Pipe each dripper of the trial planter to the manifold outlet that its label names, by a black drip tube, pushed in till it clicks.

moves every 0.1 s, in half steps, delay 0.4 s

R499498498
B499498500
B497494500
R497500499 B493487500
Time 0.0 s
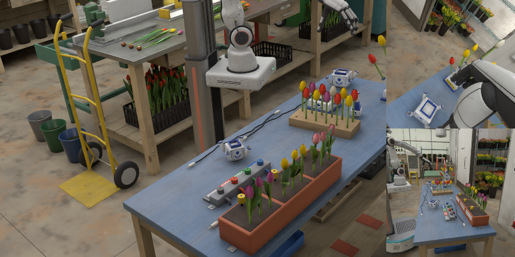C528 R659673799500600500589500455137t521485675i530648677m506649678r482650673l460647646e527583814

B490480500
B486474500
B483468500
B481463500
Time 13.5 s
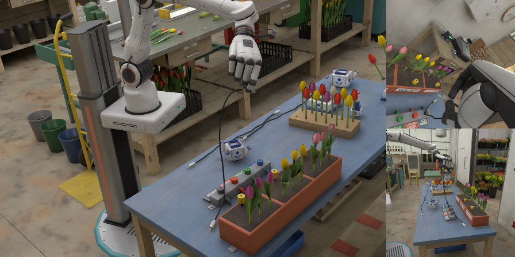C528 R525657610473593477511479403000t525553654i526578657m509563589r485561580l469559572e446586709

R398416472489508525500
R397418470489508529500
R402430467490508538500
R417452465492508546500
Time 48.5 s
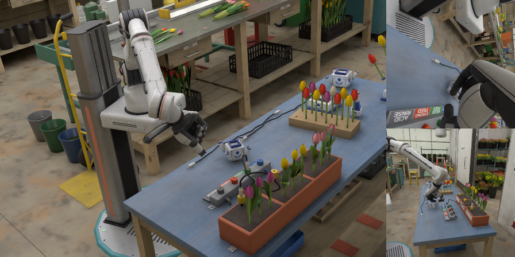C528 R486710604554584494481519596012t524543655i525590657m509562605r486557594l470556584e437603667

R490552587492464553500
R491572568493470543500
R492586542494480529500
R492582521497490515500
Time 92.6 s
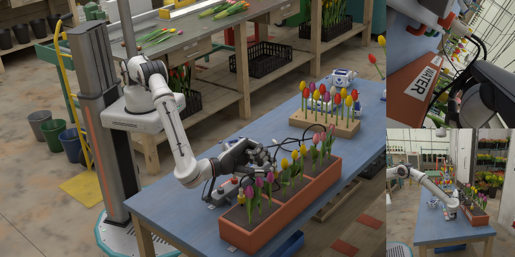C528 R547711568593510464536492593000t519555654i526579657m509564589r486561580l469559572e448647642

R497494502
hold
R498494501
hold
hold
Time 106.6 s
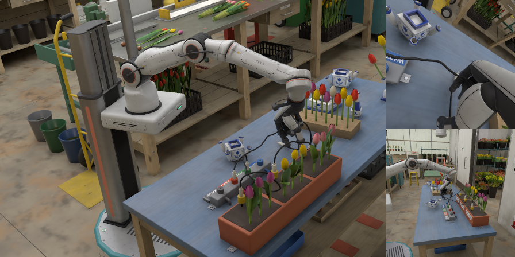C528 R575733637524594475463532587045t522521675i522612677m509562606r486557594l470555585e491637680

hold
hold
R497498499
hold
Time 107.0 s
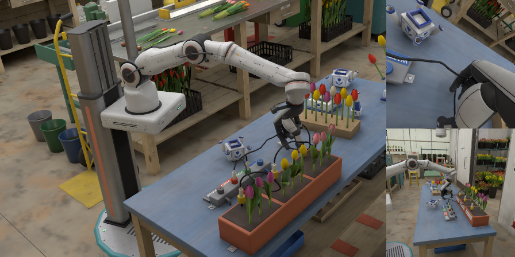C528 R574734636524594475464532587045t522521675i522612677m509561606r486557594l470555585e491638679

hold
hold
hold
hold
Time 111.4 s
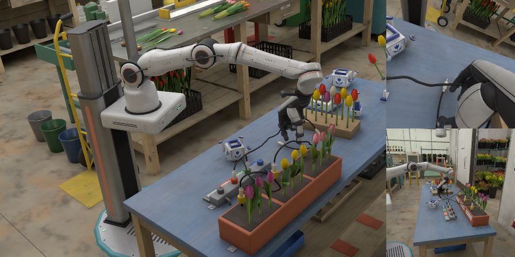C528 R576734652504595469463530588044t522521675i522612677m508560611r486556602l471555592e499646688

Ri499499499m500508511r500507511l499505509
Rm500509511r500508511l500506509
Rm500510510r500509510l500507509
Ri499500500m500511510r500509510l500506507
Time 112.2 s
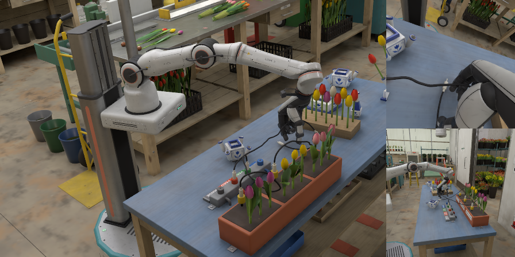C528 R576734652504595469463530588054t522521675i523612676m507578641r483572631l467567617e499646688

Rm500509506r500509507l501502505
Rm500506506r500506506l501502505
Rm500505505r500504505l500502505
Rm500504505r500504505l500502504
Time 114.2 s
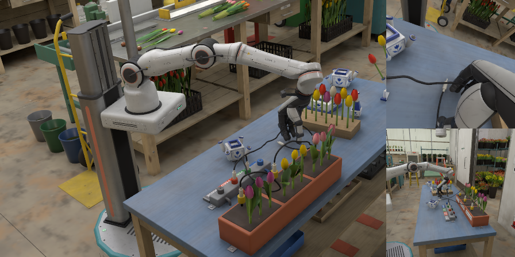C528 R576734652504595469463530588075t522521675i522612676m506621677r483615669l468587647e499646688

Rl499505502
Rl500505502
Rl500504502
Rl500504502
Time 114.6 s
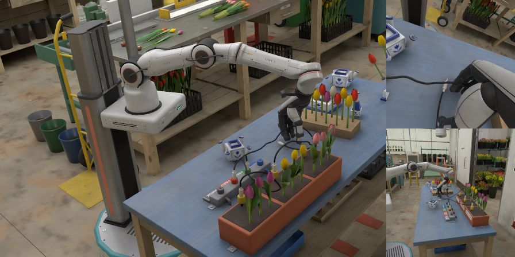C528 R576734652504595469463530588075t522521675i522612676m506622678r483623673l467593651e499646688

Rl499505502
Rl499506501
Rl499506501
Rl499506501
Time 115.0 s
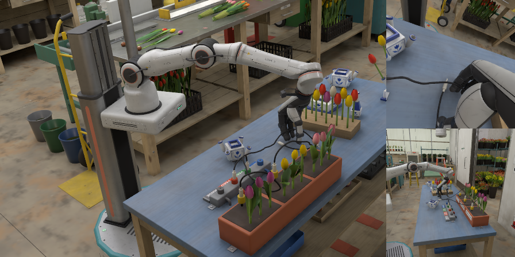C528 R576734652504595469463530588075t522521675i522612676m506622678r483623673l467600654e499646688

Rl499505501
Rl499506500
Rl499506500
Rl499506500
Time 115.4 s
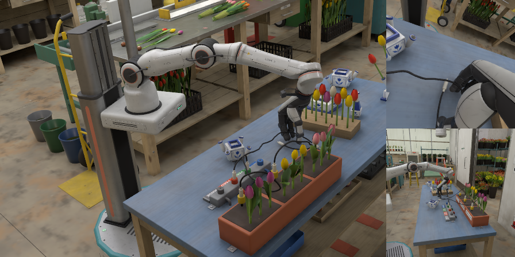C528 R576734652504595469463530588075t522521675i522612676m506622678r483623673l465608656e499646688

Rl499505500
R494496506l499505499
R488492519l499506499
R482484533l499505499
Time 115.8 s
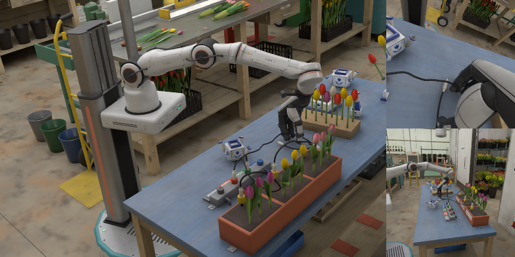C528 R576734652504595469463530588075t522521675i522612676m506622678r483623673l464617656e499646688

R478474545l499504499
R476464546503504498500l499504499
R478448538511512491500
R480434526519520484500l500502500
R485424511522522482500l500502499
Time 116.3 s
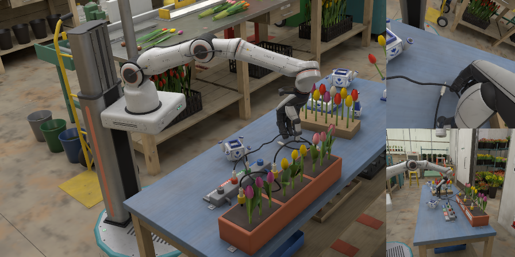C528 R575732656504595469463531588075t522521675i522612676m506622678r483623673l462625655e497639690

R493426500521520485500
R499438491517516490500
R500458488512510493500
R500478493
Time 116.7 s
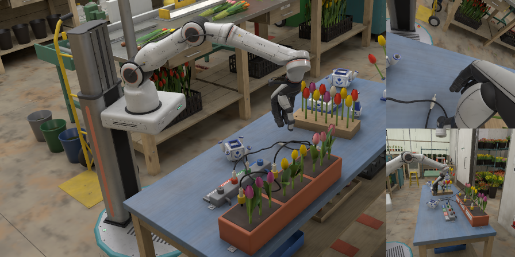C528 R571722665508596474472527592075t522521675i522612676m506622678r483623673l461629654e489623693

R500494496502502499500
R499500498
hold
hold
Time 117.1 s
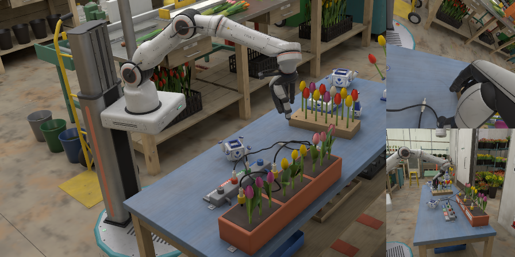C528 R571709664514598484485518597075t522521675i522612676m506622678r483623673l462626655e483616691

R503500498502510496500i499498497m500480493r500480495l500492502
R510502497504520495500t500503495i500493487m502441449r502436455l506449492
R518504492507532491500t501509487i502490481m503445429r503440422l509430459
R526504489511544487500t501507484i501492486r503470435l505453426
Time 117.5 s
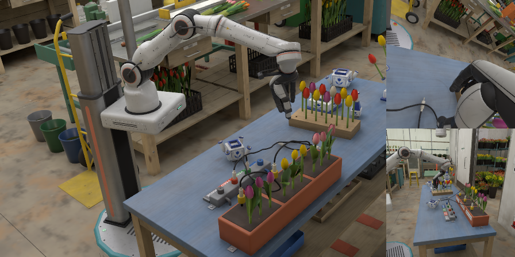C528 R571709664515598485486517597075t522521675i522612676m506622678r483623673l462625655e483616690

R530504487513552486500t500502492i501491494l501488442
R533506485513554486500t501504492
R535508484513556486500t502510495i501495500
R534506483513556486500t501512496i500495500
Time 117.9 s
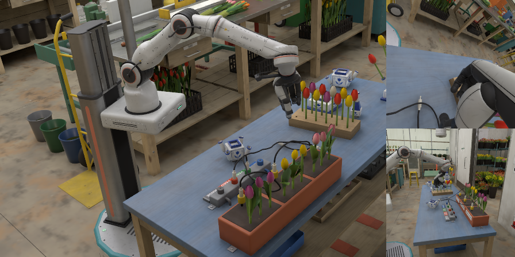C528 R575710663516598486505514599032t522529666i524600659m508563615r485556607l470556627e481615689

R532504484511554487500i500496500
R533506485512554488500t500503499
R532506484512556488500
R531506482512556488500t500501500
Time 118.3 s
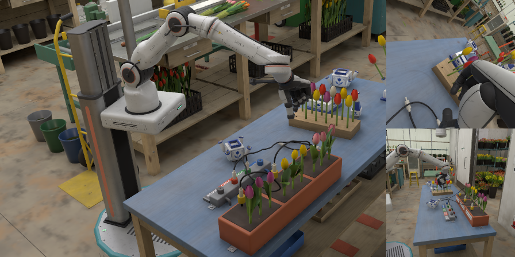C528 R582712660519597488546502589020t524536656i525593657m508562605r486557594l469555585e478612688

R528504484510554489500t500500499i500497499r500500499
R529502486508554490500t501506497i502491496m500500497r500500497l501501497
R527502487508554490500t500501500i500498499m500500501r499500500l501500500
R524502486509554492500i499502501r500500501
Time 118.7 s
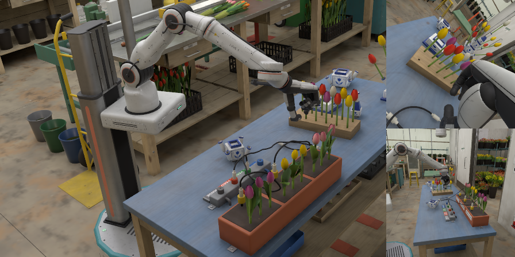C528 R590714656521597488577490562013t524542654i525590657m508562605r486557594l469555585e475609689

R522502487509552492500
R522500490508552490500
R519500489509554492500i500501500
R516496488509552495500
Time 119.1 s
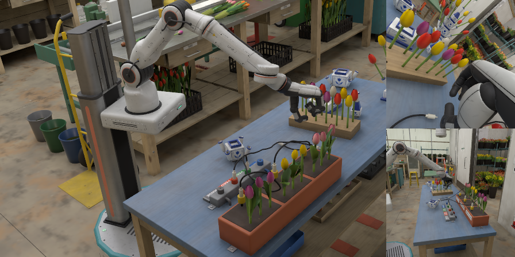C528 R596715652522597488595482525008t524545653i525586655m509561604r486557593l470555584e474607692

R513498490509552495500
R510498494509552495500
R509496495509552495500
R506496494509554495500
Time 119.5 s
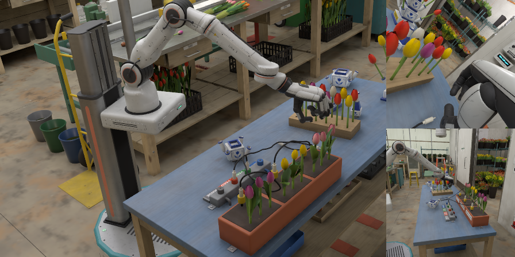C528 R601716649522597487596476485011t524544654i525589656m509562606r486557594l470555584e475606696

R502496496510554497500
R499496498511552496500
R497496499511552496500
R494500501511554496500
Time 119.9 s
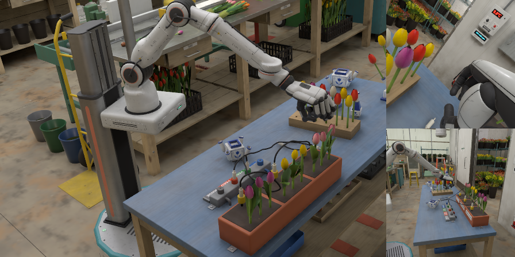C528 R603716648521597487582475448011t524544654i525590656m509562606r486557594l470555584e478606700

R493500504511554496500
R491498505513554495500
R488500507516554495500
R486502508516554495500
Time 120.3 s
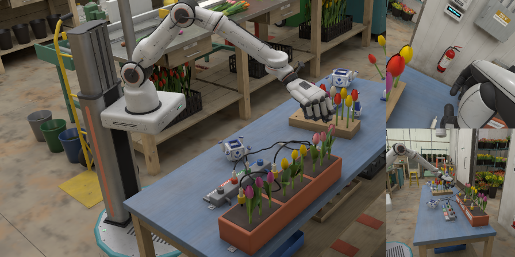C528 R603716647520597488553479418011t524544654i525590656m509562606r486557594l470555584e481608704

R487508510516554495500
R488514512518556494500
R489528516519558493500
R488544519520556495500
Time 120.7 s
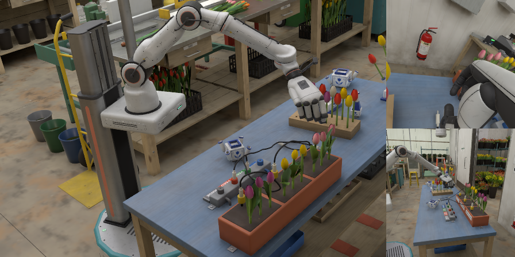C528 R601716648520598491515488402011t524543654i525590656m509562606r486557594l470555584e486612707

R488568519517546497500
R489582513511532498500
R494576506506516499500
R502550499502502499500
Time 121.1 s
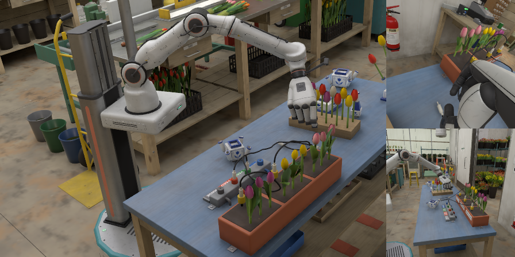C528 R598721651523597495472502404011t524543654i525590656m509562606r486557594l470555584e492620708

R502522499
R498506501
hold
hold
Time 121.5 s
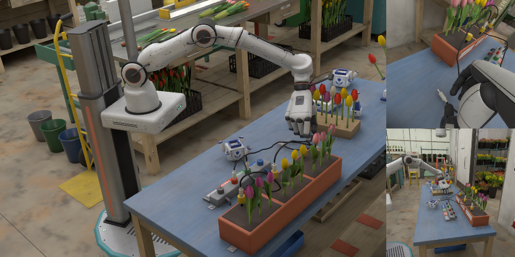C528 R597737654523597497454509412011t524543654i525590656m509562606r486557594l470555584e499632707

hold
hold
hold
R498496497
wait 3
R500512484499512498500
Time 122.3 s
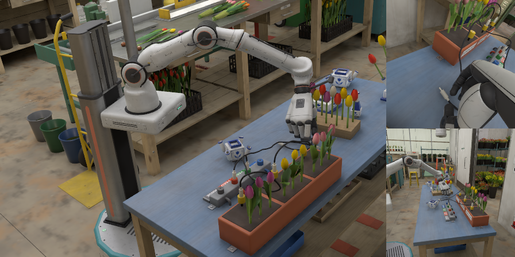C528 R598739654523597497455508411011t524543654i525590656m509562606r486557594l470555584e500634707

R502524471499524498500
R501532474502518499500
R499526487
R496520493
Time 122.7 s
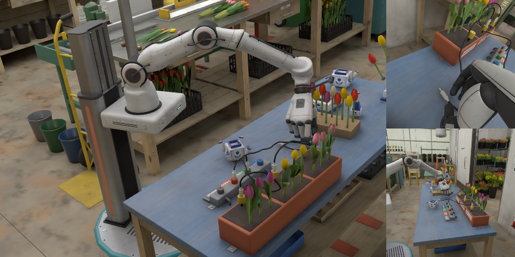C528 R598738653523597497455508411011t524543654i525590656m509562606r486557594l470555584e500634707

R496516498
R497510499
hold
hold
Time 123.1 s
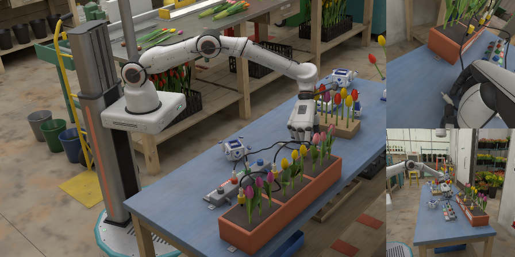C528 R598744649524597495445509417011t524543654i525590656m509562606r486557594l470555584e503643705

R498500501500500500500t500505500i500496501
hold
R498500501t500504500i500496500
Rt500503500i500495500
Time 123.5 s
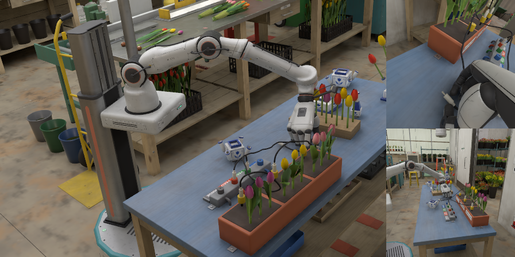C528 R598746648524597495445509417011t524543654i525589656m509562606r486557594l470555584e503644704

hold
Rt500503500i500496500
Rt500498500i500495500
Rt501503498i501495498m500500499
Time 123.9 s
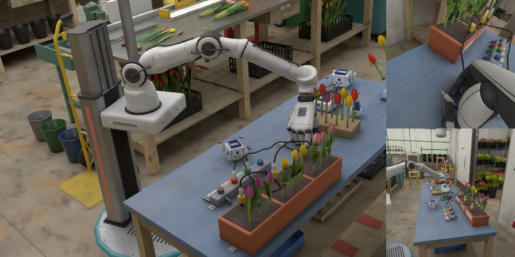C528 R598746648524597494445509417004t524548654i525586656m509561605r486557594l470555584e503644704

Rt502516492i503486492m500500496r500501497l500501497
R497498499t504526487i505478486m500500495r500500496l501500496
R497488499t504525487i505478486m500500495r500500496l501501496
R497478499t504520490i504481489m500500495r500500496l501501496
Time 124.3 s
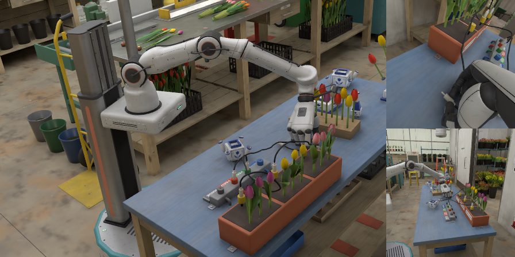C528 R598746648524597495445509417001t524549655i526581657m509561605r486557594l470555584e503644704

R497466499t503516493i503485492m500500496r500500496l501501496
R497464499t502512495i502489494m500500496r499501496l500501497
R499474498t502511495i502490495m500500496r499501496l500501497
Ri502489494m500500496r500501496l500501497
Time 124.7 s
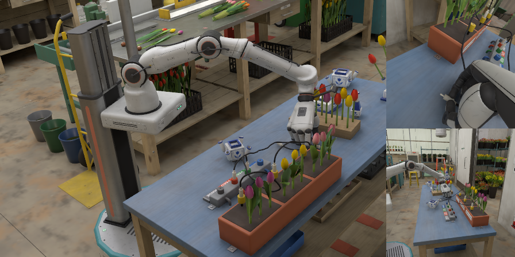C528 R598745648524597495445509417000t524553653i526579655m509561599r486557589l470556580e503643704

Rm500500496r500501496l500501497
hold
R498494501m500502498r499502498l500501498
R497476502
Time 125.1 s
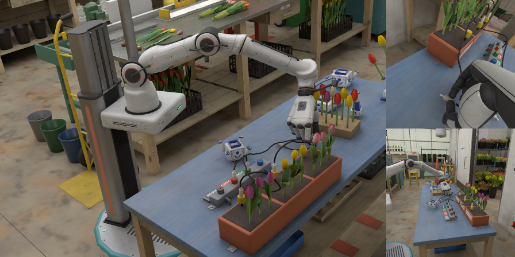C528 R598739648524597495445509417000t523553654i526579656m509562594r486558584l470558576e502640705

R497452499
R496420493493492504500t503512494i503488493m500501499r500502499
R497398488487480510500t503511495i502489494
R497390483480468517500t503512494i502488493
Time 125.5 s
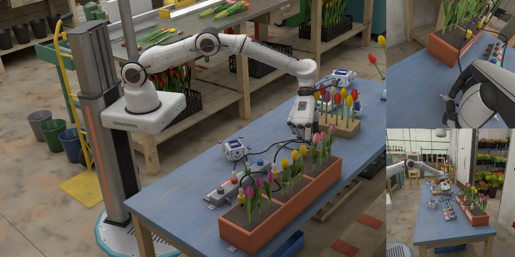C528 R598739648524597495445509417000t523553654i526579656m509563590r486559580l469559573e502640705

R497396474475458524500t503515492i502485491
R498408469470456527500t504518491i504483490
R500418465468456528500t504521489i504480488
R504426463466458529500t504523487i505478486
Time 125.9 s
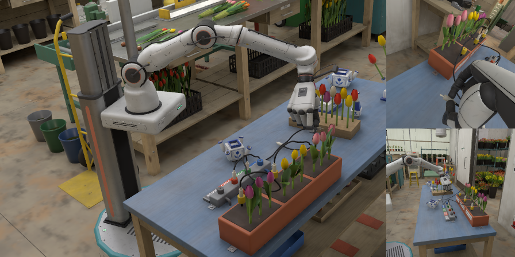C528 R598721646520597491454501411000t524553654i526579656m509564589r486561579l469559572e499633706

R506432459466460529500t505526485i506476484
R509436453464460530500i505476484
R510440446464462530500
R516440433463462531500
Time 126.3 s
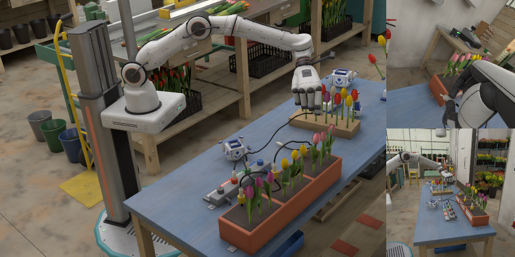C528 R597702639505596474487474404000t524553653i526579656m509564589r486561579l469559572e495624708

R521446425463462528500
R524452419463464528500
R525456411463464528500
R523462408463466528500
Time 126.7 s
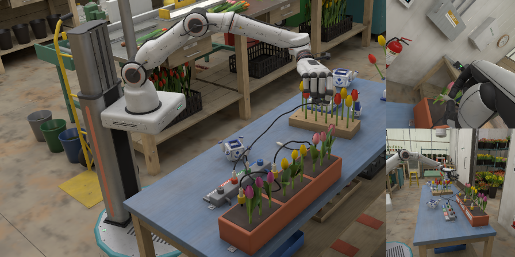C528 R599687626494586450524452416000t524554653i526579656m509564589r486561579l469559572e492620708

R517468407463466531500
R509478412464466533500
R496488419466470534500
R477502437469474539500
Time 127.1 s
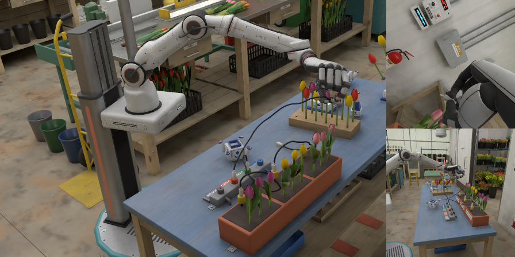C528 R605676607492568427556443440000t524554653i526579656m509564589r486561579l469559572e491621703

R461514458473476541500
R447512489479482535500
R437508516484490528500
R432508530487494526500
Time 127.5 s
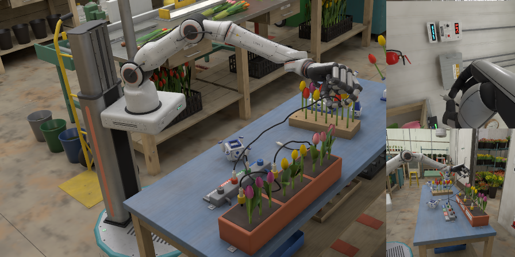C528 R606670588494545411582451470000t524554653i526579656m509564589r486561579l469559572e490622694

R427514538489496525500
R426520541490498522500
R426530543492500521500
R430552539491500524500
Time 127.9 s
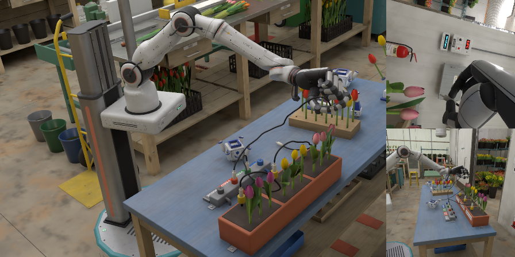C528 R595672587495529405595471486000t524554653i526579656m509564589r486561579l469559572e482614693

R440574528489500525500
R461596509493500523500
R483600491497502515500t505527485i505474484
R502578483
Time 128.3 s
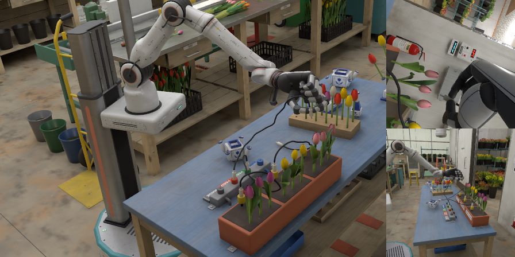C528 R579677596495521402599486492000t524554653i526579656m509564589r486561579l469559572e474604697

R510548485
R508518493t505528484i505473482
R501506497
R498498501t505527485i505475483
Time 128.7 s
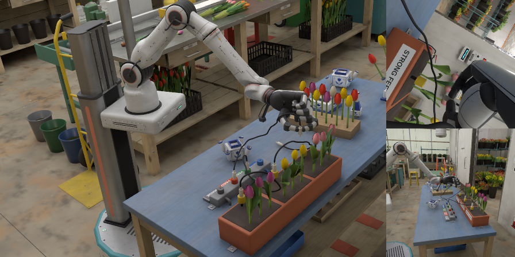C528 R573697597493515401600500493000t523554654i526579656m509564589r486561579l469559572e477608696

Rt505523488i504478486m500501498r499501498l500501499
Rt504518490i503482489m500501497r499501497l500501498
Rt504514493i503485492
Rt503513494i502487493m500499500r500500499
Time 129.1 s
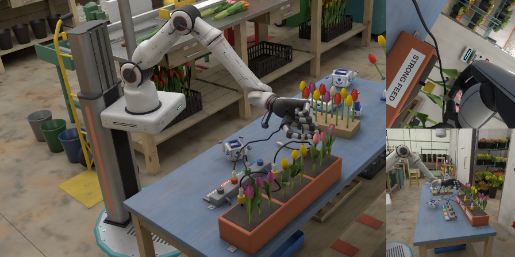C528 R575701596492515401600500492000t523554654i527579657m509564589r486561579l469559572e481612693

Rm500499502r500500501l501500501
hold
hold
hold
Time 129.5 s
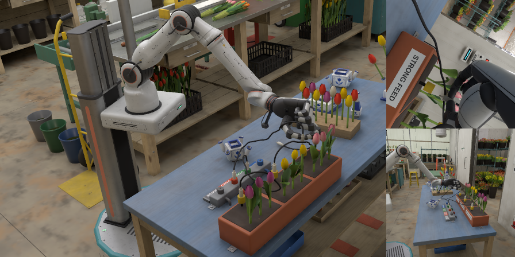C528 R575701596493515401600500492000t523553654i528579657m509565586r485562577l468560570e481612693

R496478505502500499500
R496454509m500500501r500500501l501499501
R494428513504504500500t504515492i503485491
R491414512507506500500t503514493i502486492
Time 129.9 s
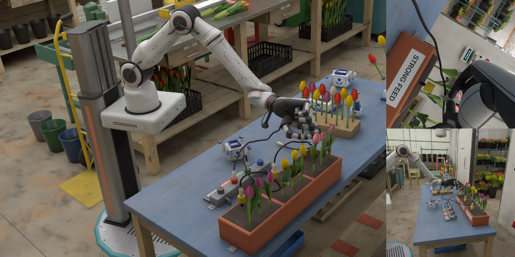C528 R575701596493515401600500492000t523553655i526579657m509564588r485562578l468560571e481612693

R488402503509508499500t503515492i502485491
R486404492509508499500t504518491i503482490
R491402484508508498500t503515493i503485492r500500499
R496404481508508498500t504518491i504482490
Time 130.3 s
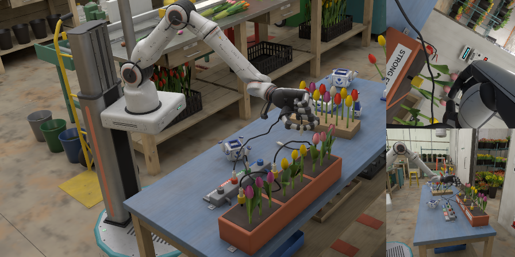C528 R574690598491517402600500491000t523553655i527579657m509564589r486562579l469560572e477607696

R499422478509508499500t504521489i503480488
R498442473509506499500t505524486i505477485
R496454465507506500500t506527485i506475483
R493450456507506500500t506529483i506472481
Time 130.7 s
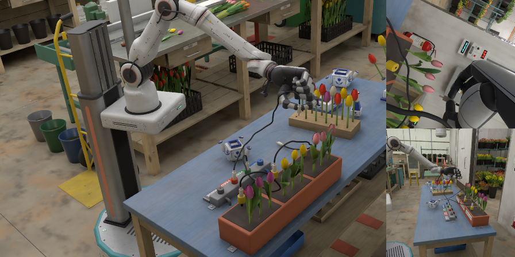C528 R572670596486523404599500485000t523553655i526579657m509564589r486561579l469559572e468599700

R488446447508506498500
R484438440507506496500
R481438437506506494500
R482446434508506493500
